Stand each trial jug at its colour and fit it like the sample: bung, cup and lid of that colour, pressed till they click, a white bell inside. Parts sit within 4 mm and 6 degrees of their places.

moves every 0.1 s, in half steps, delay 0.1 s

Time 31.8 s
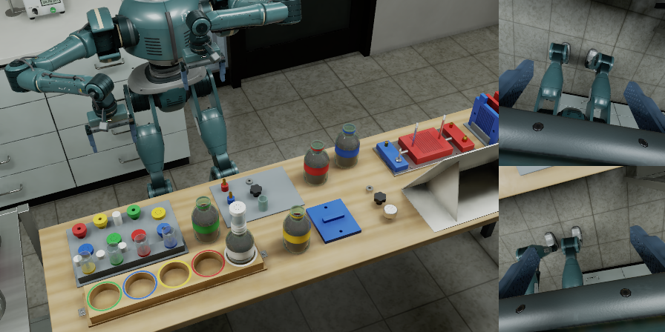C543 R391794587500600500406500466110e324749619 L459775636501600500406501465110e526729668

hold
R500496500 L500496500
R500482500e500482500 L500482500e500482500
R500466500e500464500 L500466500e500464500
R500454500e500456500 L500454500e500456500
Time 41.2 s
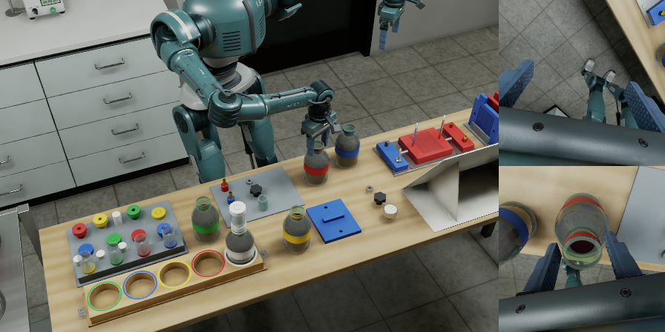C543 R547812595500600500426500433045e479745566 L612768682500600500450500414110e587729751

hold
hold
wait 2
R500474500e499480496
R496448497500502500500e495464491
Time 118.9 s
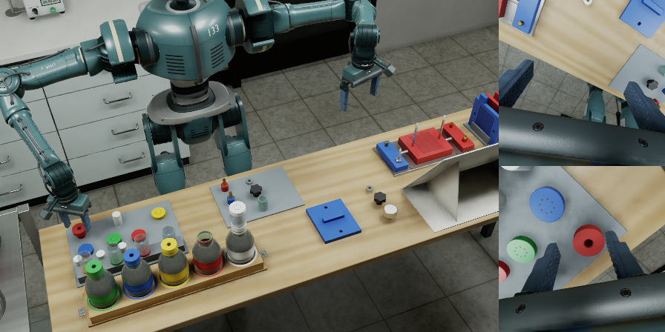C543 R363831539500600500403501526056e325737589 L576767598500600500419500441110e581729671

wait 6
R499500498
hold
hold
hold
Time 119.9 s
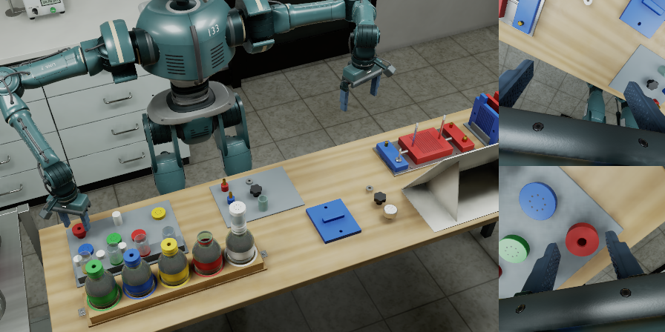C543 R363832539500600500403500526056e325737589 L576768598500600500419500441110e581729671

R502510501
R501520502
R501524502
R500520500
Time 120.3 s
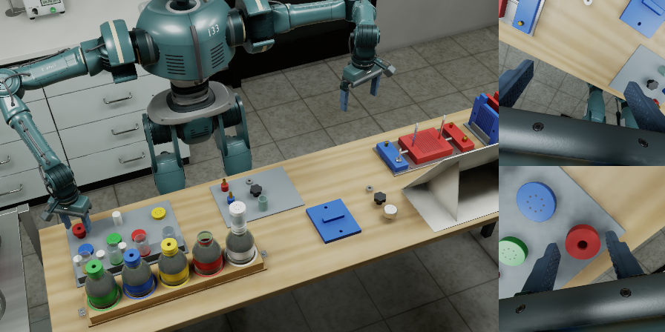C543 R363835539500600500403500526056e325737589 L576768598500600500419500441110e581729671

R500512500
hold
hold
R500500500500500500476
hold
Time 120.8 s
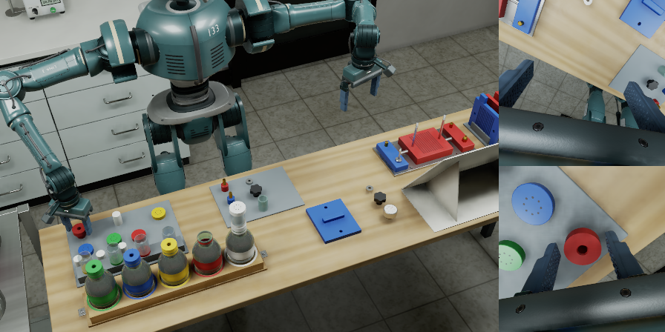C543 R363837539500600500403500526056e326738587 L576768598500600500419500441110e581729671

hold
hold
hold
hold
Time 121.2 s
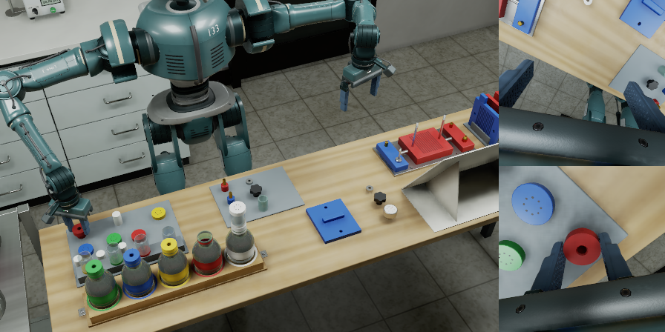C543 R363837539500600500403500526041e326738587 L576768598500600500419500441110e581729671

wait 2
R514478496
R530456490
R553444481
R572440474
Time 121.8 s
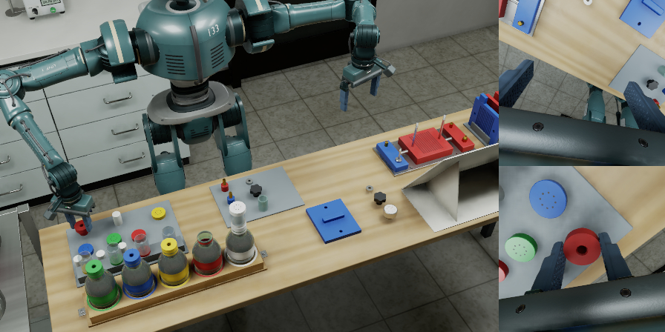C543 R369829537500600500403500526041e326738586 L576768598500600500419500441110e581729671

R581438471
R583440471
R587444470501500502500e538502442
R589448467
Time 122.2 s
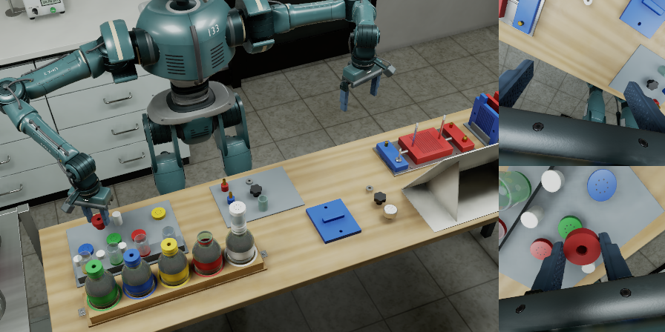C543 R387816530500600500403500526041e333739576 L576767598500600500419500441110e581729671

R590454467500500500500
R591460469
R595464468
R597468467
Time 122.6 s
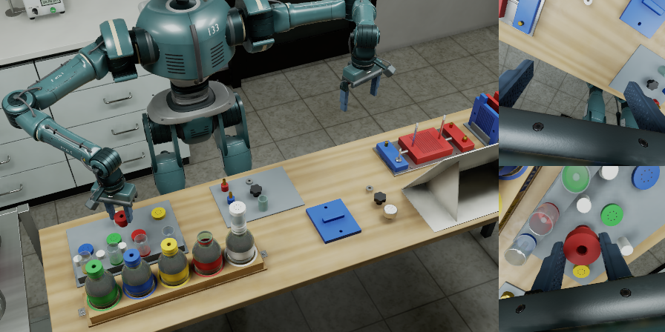C543 R408807523500600500403500526041e346741562 L576768598500600500419500441110e581729671

R596470465
R596470465e583490446
R596468465e588488451
R596470465
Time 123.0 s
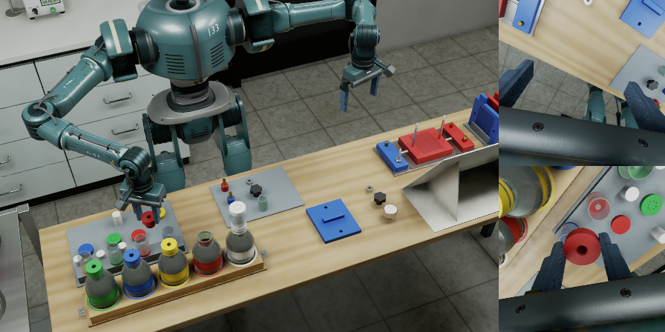C543 R426801516500600500403500526041e359740553 L576768598500600500419500441110e581729671

R598474465
R596480465
R597484467
R589490469
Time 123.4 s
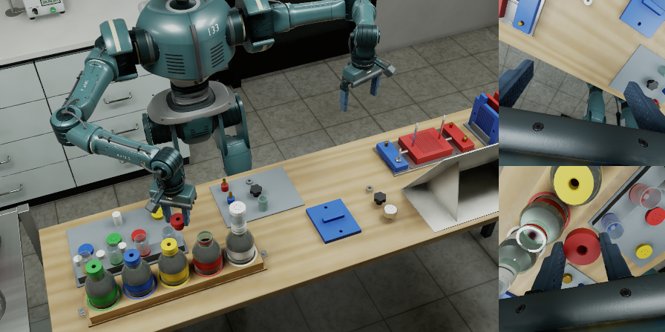C543 R450795508500600501403500526041e385739544 L576768598500600500419500441110e581729671

R572496474
R549500482
R525500491
hold
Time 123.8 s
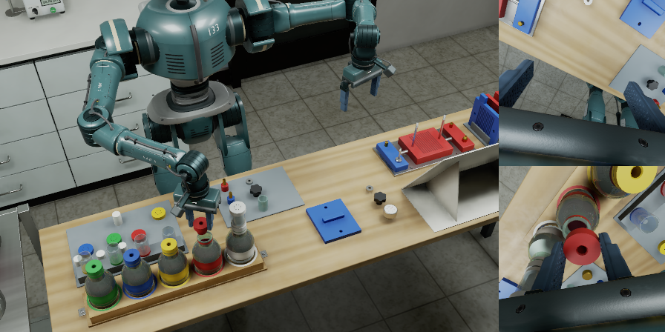C543 R461795504500600500403500526041e397739543 L576768598500600500419500441110e581729671

hold
hold
hold
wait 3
R501508498
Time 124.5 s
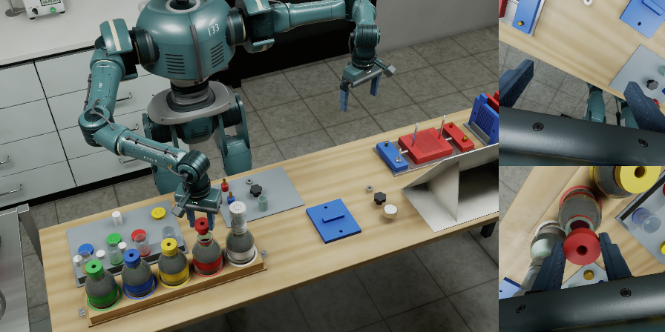C543 R461795504500600500403500526041e398739543 L576768598500600500419500441110e581729671

R503516497
R503520497
R501520498
R502522499e502504501
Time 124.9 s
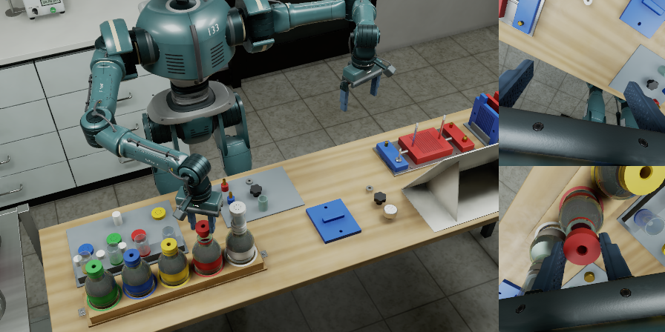C543 R462798503500600500403500526041e399741544 L576768598500600500419500441110e581729671

R502524499e502506501
R500526500e501510502
R500524500e501512502
R500514500e504504499
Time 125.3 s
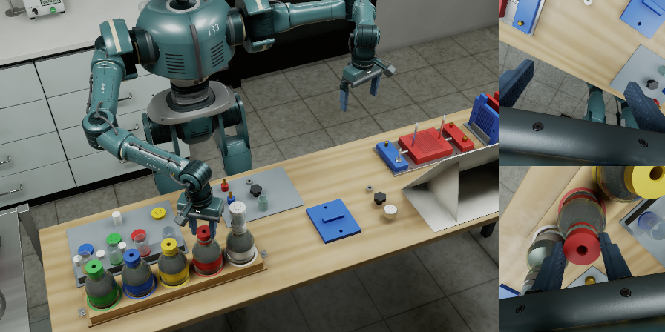C543 R462804503500600500403500526041e400742544 L576768598500600500419500441110e581729671

hold
hold
hold
R498506501501500502510
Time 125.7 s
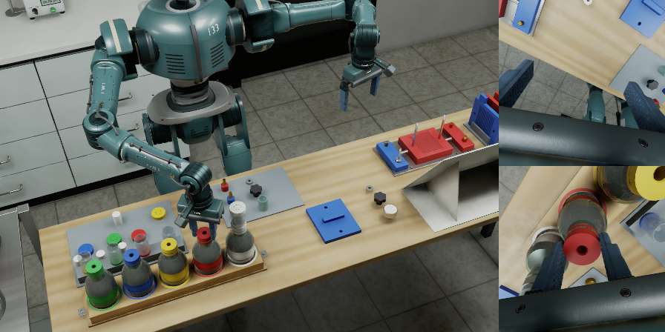C543 R462804503500600500403500526041e400742544 L576768598500600500419500441110e581729671

R498504501501500502508
R500502500
R500494500
R501482502
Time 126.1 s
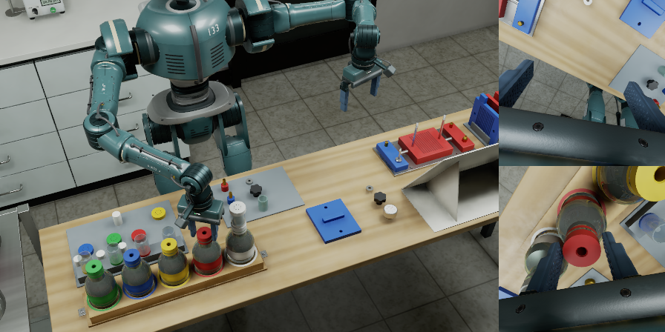C543 R462804503499600500403499526049e400742544 L576768598500600500419500441110e581729671

R501474502
R500478500
R500488500
hold
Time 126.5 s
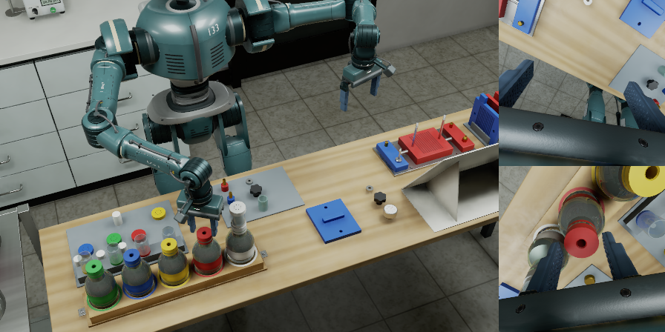C543 R462800503499600500403499526049e400740544 L576768598500600500419500441110e581729671

hold
R500500500500500500475
hold
hold
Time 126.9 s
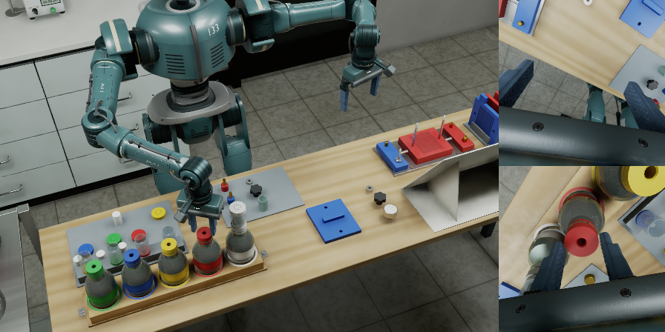C543 R462799503499600500403499526033e400740544 L576768598500600500419500441110e581729671

hold
R500502500
R500510500
R500520500
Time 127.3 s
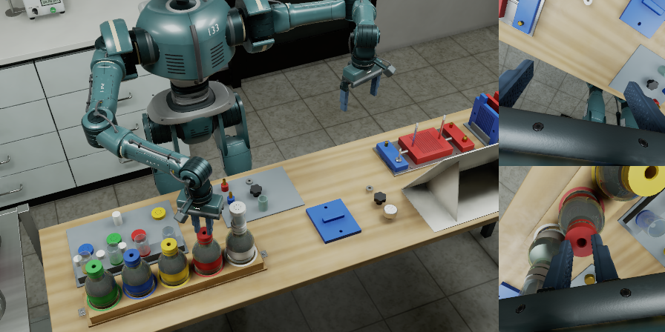C543 R462800503500600500403500526024e400740544 L576768598500600500419500441110e581729671

R500528500
R500536500
R500546500
R498554501
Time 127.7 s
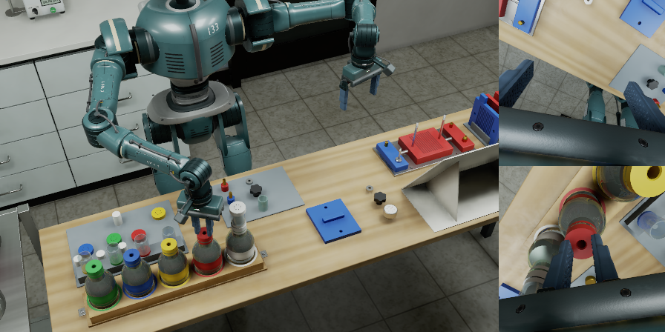C543 R462801503500600499403500526024e400741544 L575767599500600500419500441110e581729671

R500554500
hold
hold
R500528500
R497504503
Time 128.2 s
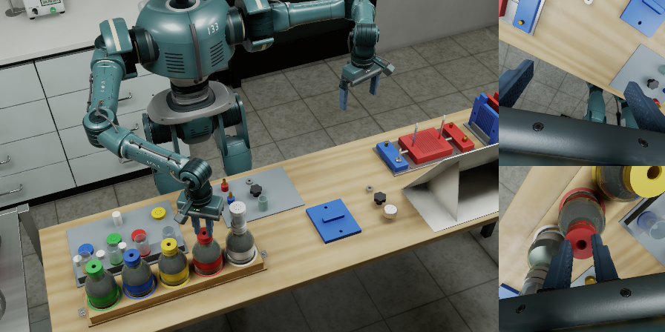C543 R462801503500600499403500526024e400742544 L575767599500600500419500441110e581729671

R481486514
R458474530500500500528
R434478545e412484503
R418498556
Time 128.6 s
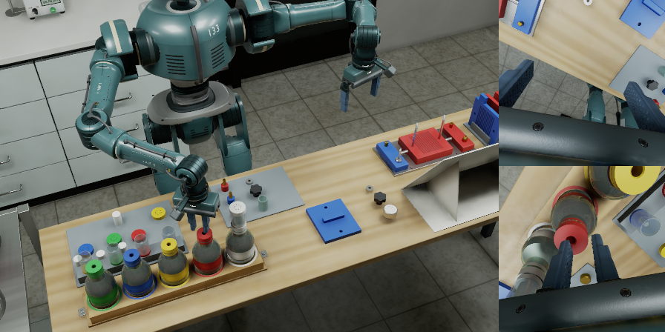C543 R458798506499600500403499526029e393741543 L576768598500600500419500441110e581729671

R418526556
R424550554
R436570545
R447578535
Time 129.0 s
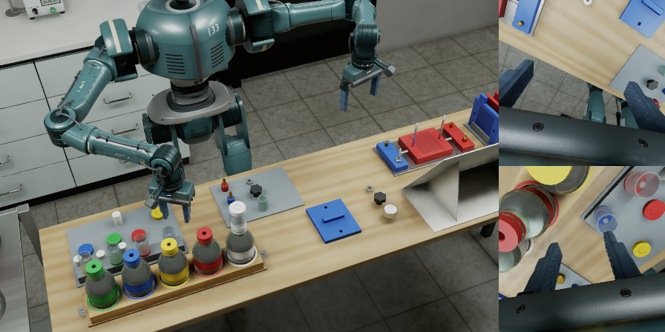C543 R441803518500600500403500526052e373742547 L576767598500600500419500441110e581729671

R468570521
R486552508
R497530503e502504499
Re503494497
